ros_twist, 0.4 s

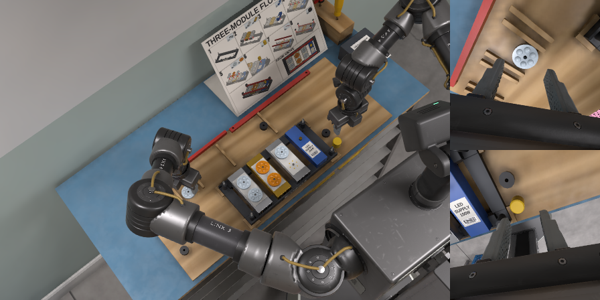R 402 -154 114, 0 0 -100, -5 -100 0, 41. L 550 342 75, 0 1 -100, -89 -45 0, 57. Base. Camera -57 468 1499, 40 -18 -90, -57 -82 -9

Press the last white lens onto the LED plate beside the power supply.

right_twist: {linear: {x: 0.000, y: 0.000, z: 0.000}, angular: {x: 0.00, y: 0.00, z: 0.00}}
right_gripper: {position: 0.041}
left_twist: {linear: {x: 0.000, y: 0.002, z: -0.035}, angular: {x: 0.00, y: 0.00, z: 0.00}}
left_gripper: {position: 0.057}
cmd_vel: {linear: {x: 0.000, y: 0.000}, angular: {z: 0.000}}
